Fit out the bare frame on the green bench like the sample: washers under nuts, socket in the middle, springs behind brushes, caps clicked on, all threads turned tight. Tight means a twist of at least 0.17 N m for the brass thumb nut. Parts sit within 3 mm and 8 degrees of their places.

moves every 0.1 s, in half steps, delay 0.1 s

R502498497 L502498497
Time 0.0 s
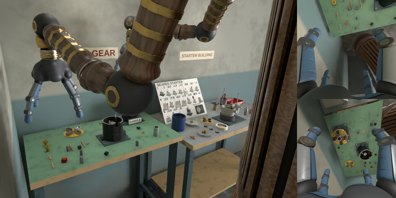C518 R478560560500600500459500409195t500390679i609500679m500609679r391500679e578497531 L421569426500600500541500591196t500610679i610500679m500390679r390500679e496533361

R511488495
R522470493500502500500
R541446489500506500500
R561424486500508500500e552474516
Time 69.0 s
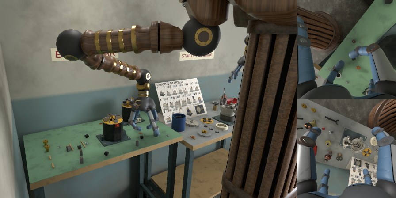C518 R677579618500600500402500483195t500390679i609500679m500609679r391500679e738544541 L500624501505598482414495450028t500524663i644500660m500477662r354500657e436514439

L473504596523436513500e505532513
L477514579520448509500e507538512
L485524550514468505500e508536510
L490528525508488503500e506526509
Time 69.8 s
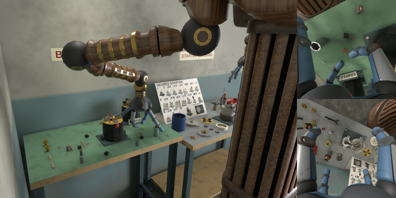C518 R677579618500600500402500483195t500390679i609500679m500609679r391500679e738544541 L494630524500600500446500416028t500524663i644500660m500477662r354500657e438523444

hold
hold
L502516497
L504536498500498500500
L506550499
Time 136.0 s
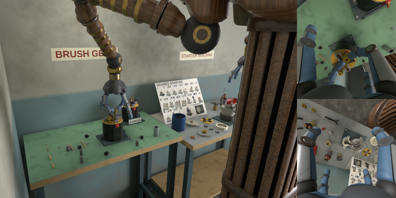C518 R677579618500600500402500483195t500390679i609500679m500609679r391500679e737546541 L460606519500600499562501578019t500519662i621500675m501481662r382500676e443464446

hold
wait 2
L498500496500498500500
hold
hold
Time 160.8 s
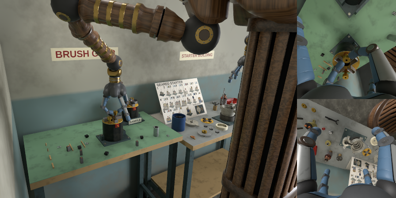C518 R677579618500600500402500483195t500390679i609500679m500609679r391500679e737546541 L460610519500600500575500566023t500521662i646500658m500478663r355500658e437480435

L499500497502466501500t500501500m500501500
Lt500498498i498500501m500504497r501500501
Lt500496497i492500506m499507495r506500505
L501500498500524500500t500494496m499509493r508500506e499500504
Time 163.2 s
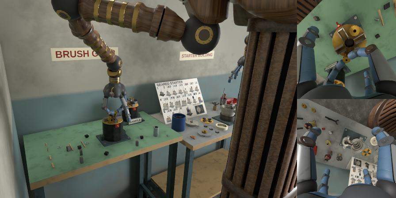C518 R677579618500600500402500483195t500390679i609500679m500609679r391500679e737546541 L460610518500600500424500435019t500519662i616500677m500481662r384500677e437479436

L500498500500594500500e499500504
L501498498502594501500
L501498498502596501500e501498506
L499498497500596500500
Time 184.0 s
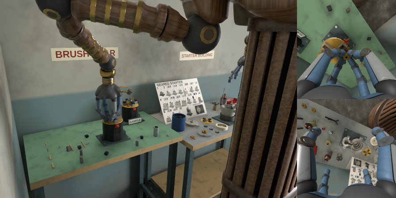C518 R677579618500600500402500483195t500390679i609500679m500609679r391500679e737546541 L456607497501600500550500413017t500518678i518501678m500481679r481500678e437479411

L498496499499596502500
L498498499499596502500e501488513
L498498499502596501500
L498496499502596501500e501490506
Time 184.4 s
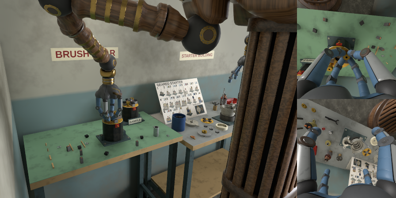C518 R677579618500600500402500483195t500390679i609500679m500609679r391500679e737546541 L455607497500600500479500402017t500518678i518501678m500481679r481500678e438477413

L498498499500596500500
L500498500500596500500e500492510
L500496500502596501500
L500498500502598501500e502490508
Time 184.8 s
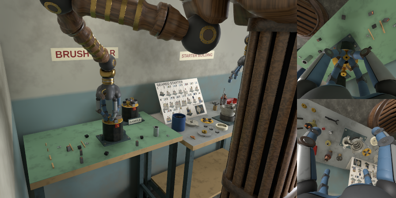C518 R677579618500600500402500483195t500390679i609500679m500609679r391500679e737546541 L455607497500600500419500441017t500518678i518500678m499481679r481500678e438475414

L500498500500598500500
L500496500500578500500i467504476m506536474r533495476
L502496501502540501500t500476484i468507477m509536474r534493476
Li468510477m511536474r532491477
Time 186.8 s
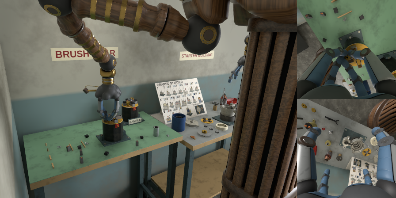C518 R677579618500600500402500483195t500390679i609500679m500609679r391500679e737546541 L454607497499600500418499558001t500516678i511510674m515496670r501485665e438477412

hold
Lm483516489
Lt500505503i504487506m484489511r484507514
Lt500506502i509494505m491483510r478503513
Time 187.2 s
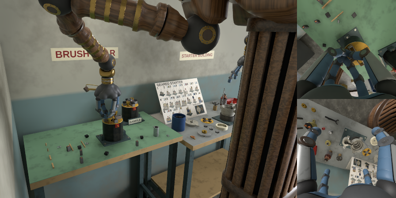C518 R677579618500600500402500483195t500390679i609500679m500609679r391500679e737546541 L454606498499600501430499571000t500514677i510513673m516499668r501496666e438477413

Lt500511501i514494504m491476509r473504512
Lt500512500i515496501m491473506r467503510
L506510499i512492501m491473505r466502510
Lm489484502r464501511
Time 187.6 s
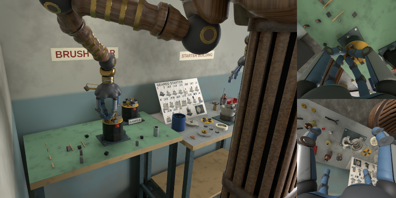C518 R677579618500600500402500483195t500390679i609500679m500609679r391500679e737546541 L455605497499600501430499571025t500525679i523507678m508480677r491500670e438476413

Lm494497501r464501513
L503506499m497503500r463501513
L503498499r479500508
L501482498500496500500m501503500r505499500
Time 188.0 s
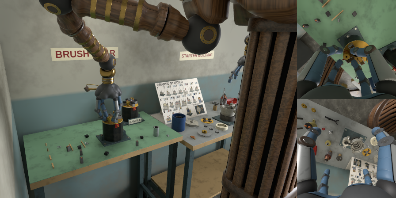C518 R677579618500600500402500483195t500390679i609500679m500609679r391500679e737546541 L455606498500600501430500571043t500529679i530500679m499467679r459501680e438477413

L501484496500468500500r516499497
L501492496500436500500m500501500r516500497e500498500
L499498497500420500500e499500504
L499500497500418500500r504500499
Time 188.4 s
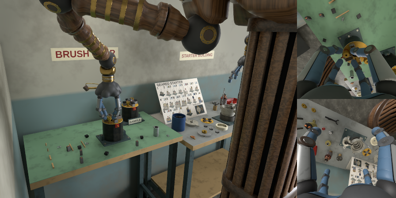C518 R677579618500600500402500483195t500390679i609500679m500609679r391500679e737546541 L455604498500600501415500552040t500530679i530500679m500470679r466500680e438475412

L501500498500418500500
L501500498500422500500e497508501
L499506497500450500500
L499514497500482500500
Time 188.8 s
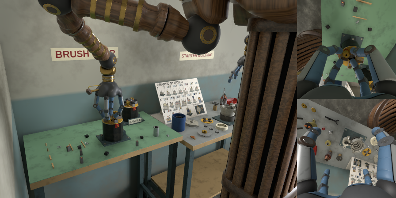C518 R677579618500600500402500483195t500390679i609500679m500609679r391500679e737546541 L455604498500600500400500494040t500530679i530500679m500470679r470500679e438477411

L501514498
L501508498
hold
L499500497
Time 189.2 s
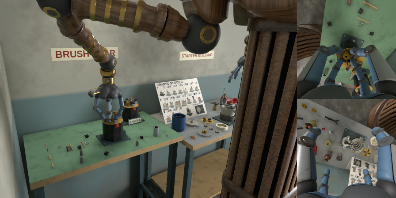C518 R677579618500600500402500483195t500390679i609500679m500609679r391500679e737546541 L455606498500600500401500486040t500530679i530500679m500470679r470500679e437479412

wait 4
L501500498
hold
hold
hold
Lt500495500i494500500m500505500r505500500
hold
L501498498t500495500i494500500m500505500r506500500
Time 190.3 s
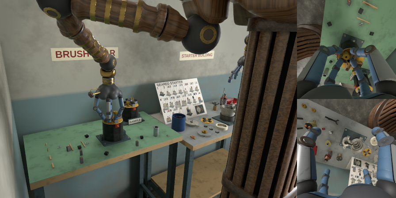C518 R677579618500600500402500483195t500390679i609500679m500609679r391500679e737546541 L455607498500600500401500486039t500529679i529500679m500471679r470500679e437479412

Lt500495500i494500500m500500499r506500500
Lt500495500i494500499r506500499
Lt500495500i494500500r506500500
Lt500495500i498500500r506500500
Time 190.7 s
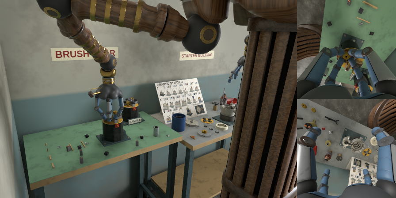C518 R677579618500600500402500483195t500390679i609500679m500609679r391500679e737546541 L455606498500600500401500486029t500522679i522500680m500473679r478500679e437479412

Lt500500499i499500499r505500500
Lt500496498i492500496m500504499r505500497
Lt500487492i478500488m500517492r518500489
Lt500480489i470500482m500526486r526500483
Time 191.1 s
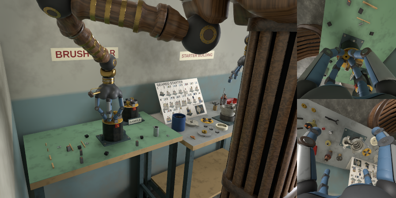C518 R677579618500600500402500483195t500390679i609500679m500609679r391500679e737546541 L455606498500600500401500486028t500520679i521500680m500473678r481500680e437479412

Lt500481489i469501481m500523486r527500482
Lt500480487i467501478m500522486r530501479
L504498498t500478486i464501475m500525484r533501476
L504498498501510498500t500477485i463501474m500526483r535502475
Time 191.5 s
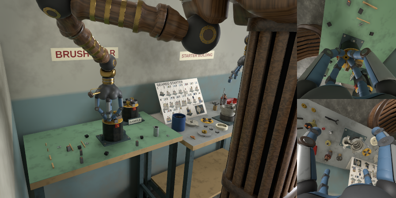C518 R677579618500600500402500483195t500390679i609500679m500609679r391500679e737546541 L455607498499600500401499486018t500517678i519499679m500480675r483499678e437479412

L504498498501532498500e501494506
L504498498500550500500i463502474
L503498499500558500500
L503498499500548500500i465506475m505525483r535498475
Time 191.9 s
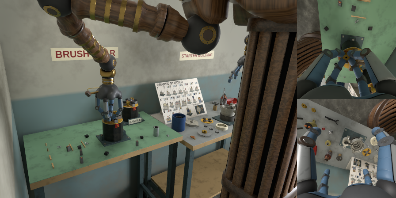C518 R677579618500600500402500483195t500390679i609500679m500609679r391500679e737546541 L455607497500600500401500512017t500517678i518496678m496481675r482503678e438478413

L503498499501526498500
Li466510475m509525483r535494474
Li465512475m510525484r534492475
hold
L503496499500510500500i465513475m511525483r534491475
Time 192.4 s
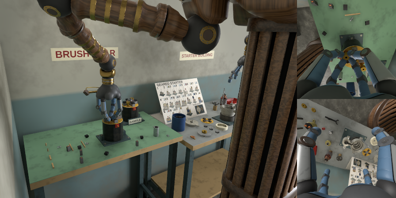C518 R677579618500600500402500483195t500390679i609500679m500609679r391500679e737546541 L455607498500600500404500529016t500517678i518494678m495481675r483505678e438478413

L503496499500530500500i465514475e500492507
L503496499500536500500
L504496498500522500500t499477485i465517474m512524483r534489475
L502496497503508499500
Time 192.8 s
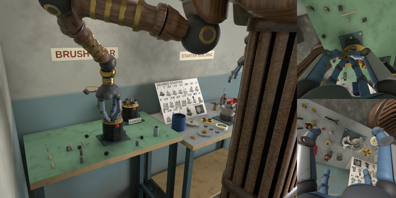C518 R677579618500600500402500483195t500390679i609500679m500609679r391500679e737546541 L455607498500600500410500543016t500517678i518494678m495482675r483505678e438477414

Lt499476485i465518474m513524484r534487476
Lt499476485i465519474m514524484r533486476
L501496498500512500500
L501496498500532500500t499476484i464521473m515524483r533485475
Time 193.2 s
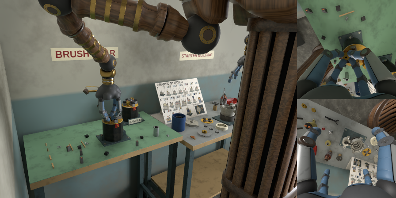C518 R677579618500600500402500483195t500390679i609500679m500609679r391500679e737546541 L455607498500600501411499546016t500517678i518494678m495482674r483505678e438477413

L501496498500538500500t499476484r533485475
Lt499476484i464522473m515524483r533484475e500498507
L502496497501508498500t499476484m516524483
Lt498476484i464522472r533483475
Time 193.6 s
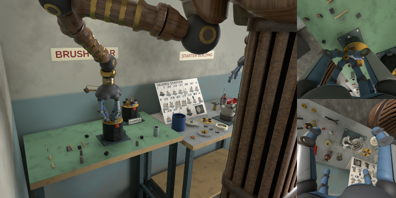C518 R677579618500600500402500483195t500390679i609500679m500609679r391500679e737546541 L455607498499600500421499561016t500517678i518495679m495481675r483504678e438477414

Lt498476484m517524483
L502498497500512500500t498476484r533483475
L503498495498532499500t498478486i466504475m516527481r532485476
L496496485499538502500i473484481m498527482r526504480
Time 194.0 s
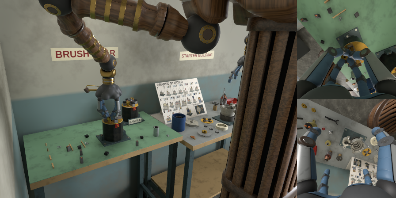C518 R677579618500600500401500483195t500390679i609500679m500609679r391500679e737546540 L456607499500600501423499564015t500514676i510516673m502480675r490496674e438477414

L490498483499522502500i474484482r518509486e502494501
Le502494501
Lt500483488
Lt500483488r518505486
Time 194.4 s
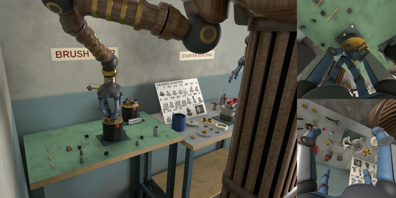C518 R678579618500600500401500483195t500390679i609500679m500609679r391500679e737546540 L457606500500600501436499577009t500511675i510515673m502483674r496495670e438476415

L486504481497488501500t500490494i483492491m499514492r511503493
L486504481497466501500t500499499i498499499m500501499r501500499
L486506481497460501500t500501500i500499500m500499500r499500500
L488506482497476501500t500502500i500499500m500498500r499500500
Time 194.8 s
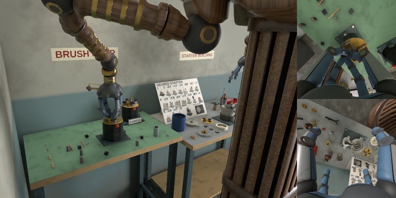C518 R678579618500600500402500483195t500390679i609500679m500609679r391500679e737546541 L457606500500600501429499570009t500511675i512516674m502482674r496496671e438476414

Lt500505500i502496499m500496500r495501500
L492508483t500505500i502496499m500496500r495501500
Lt500513502i508493501m499490502r486503503
L495504489499494502500t500512503i506493502r486503505e500496507
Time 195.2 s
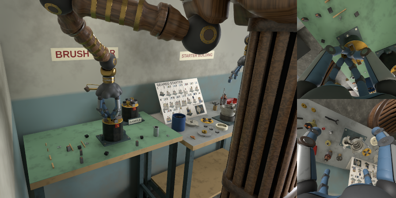C518 R677579618500600500402500483195t500390679i609500679m500609679r391500679e737546541 L456606499500600501422499563017t500515675i517516674m502478675r489495672e438477413

L496496492499482502500t500519504i512490503m498487503r477504507e501492506
L498486496500468500500t500510502i510491503m499492502r475505508e503488499
L501470498498450499500t500504501i508493502m499495502r488502504
L502458497498438499500i504496501m500500501r499500501
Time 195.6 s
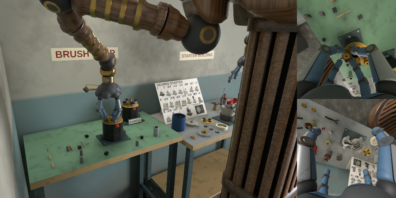C518 R677579618500600500402500483195t500390679i609500679m500609679r391500679e737546541 L455605497500600501415499552048t500533679i528505677m501466678r469500678e438475413

L502458497500438500500i502498501m500502501
L499466497500446500500m500503500e502502479
L499476497500462500500e497520479
L499486497501476498500
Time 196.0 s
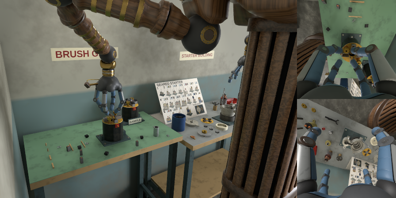C518 R677579618500600500402500483195t500390679i609500679m500609679r391500679e737546541 L456596498500600500401500510046t500532679i532501679m500466679r467500679e440472409

L499492497500486500500
L499496497500492500500
L501496498
hold
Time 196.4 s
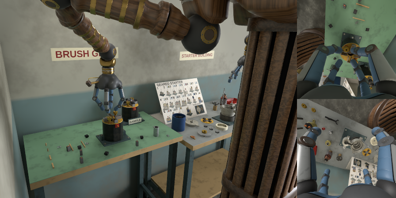C518 R677579618500600500402500483195t500390679i609500679m500609679r391500679e737546541 L456594498500600500400500497045t500532679i532501679m500467679r467500679e439473407

hold
hold
L499516497500490500500t500496500i496499500m500504500r504500500
L501532498500480500500m500505500r505500500
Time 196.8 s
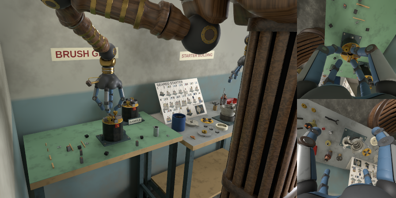C518 R677579618500600500402500483195t500390679i609500679m500609679r391500679e737546541 L455594498500600501400500496045t500532679i532501679m500467679r467500679e440473407

L501544498500472500500t500499500i499500500m500501500r501500500
L499546497500468500500t500496498i493500497m500507497r507500497
L499540497500478500500t500499500i499500500m500501500r501500500e492528512
L499528497t500496499i494500498m500506498r506500498e495518511
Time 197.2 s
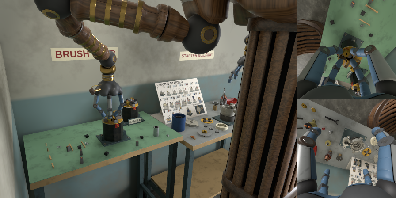C518 R677579618500600500402500483195t500390679i609500679m500609679r391500679e737546541 L456604498500600500403500475036t500528678i527500678m500473678r473500678e438480409

L501514498t500500501i501500501m500499501r499500501e497510508
Lt500497501i497500501m500503501r503500501
Lt500497501
Lt500495500i496500501m500503501r503500501
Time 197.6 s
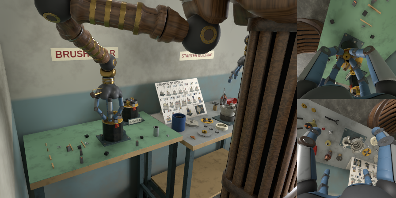C518 R677579618500600500402500483195t500390679i609500679m500609679r391500679e737546541 L456606498500600500403500474032t500526679i525500679m500474678r474500679e437482410

Lt500495500i495500500m500505500r505500500
Lt500495500i495500500m500505500r505500500
Lt500497500i494500500m500505500r506500500
Lt500501500i499500500m500505500r505500500
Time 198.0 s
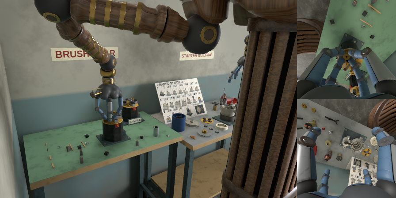C518 R677579618500600500402500483195t500390679i609500679m500609679r391500679e737546541 L455606497500600500403500474022t500521680i521500680m500479679r479500679e437482410

Lt500495497i492500496m500506497r507500497
Lt500484492i479500487m500520488r520500488
Lt500476486i467500478m500530479r531500478
L501500498500504500500t500481489i473500483m499525484r525500483
L501498498500534500500t500480488i472500482m499526483r526501482
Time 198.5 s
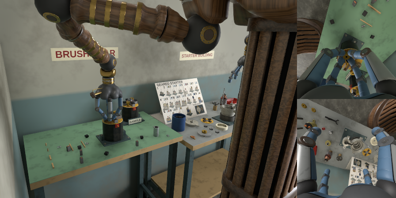C518 R677579618500600500402500483195t500390679i609500679m500609679r391500679e737546541 L455607498500600500403500474018t500519679i519500679m501482678r482500679e437482410

L501498498502560501500t500478487i468500479m499529480r529501480
L501498498502546501500t500476485i466502476m501532477r533499477e501494503
Lt500475484i466504476m504533476r535497475
Li467506476m506533476r535495474
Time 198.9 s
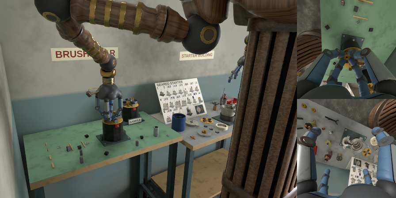C518 R677579618500600500402500483195t500390679i609500679m500609679r391500679e737546541 L455607497500600500400500503017t500518679i517497678m496482678r481503678e437481410

Lm507533477
L500496500501504498500
L500496500501516498500i467508476m508533476r535494475
L502498501500528500500
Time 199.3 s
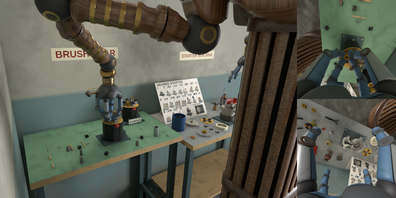C518 R677579618500600500402500483195t500390679i609500679m500609679r391500679e737546541 L455607497500600501400500507017t500518678i517496678m496482678r481503678e437481410

L502498501500522500500i467509476r535492475
hold
Li466512476m510533477r533490476
L501496498
L501496498500498500500t500481488i472506482m504525484r526496483
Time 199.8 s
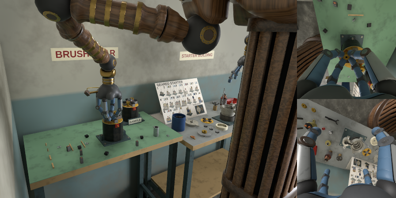C518 R677579618500600500402500483195t500390679i609500679m500609679r391500679e737546541 L455607498500600500402500518016t500518678i518495678m496483678r483504678e437481411

L501496498500484500500t500493496i490504495m503509495r509497495
L501496498500472500500t500501500i501500500m500499500r499500500e499500502
L501498498500480500500t500501500m500499500r499500500
Lt500501499i501499499m499499499r499500499
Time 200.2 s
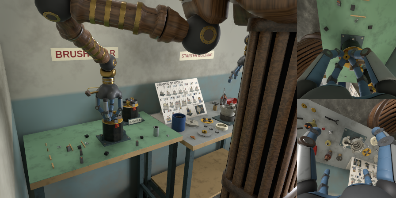C518 R677579618500600500402500483195t500390679i609500679m500609679r391500679e737546541 L456606498500600500400500507019t500520679i519496679m497481678r482504678e437481411

Lt500502499i501499499m499499499r498500499
Lt500505500i505500500m500495500r494500500
L499496497502498501500t500503500i504502500m502496501r496498501
L499490497502488501500t500507500i508503500m503491501r492497501
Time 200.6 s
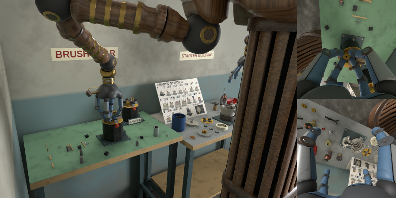C518 R677579618500600500402500483195t500390679i609500679m500609679r391500679e737546541 L456607498500600500400500504024t500523678i522495678m496479678r479504678e437481411

L499484497501474498500t500507500i508503500m503491501r491497501
L499472497501456498500i507502500e505482493
L499462497500440500500r495499500
L501458498500438500500i502501500r498499500
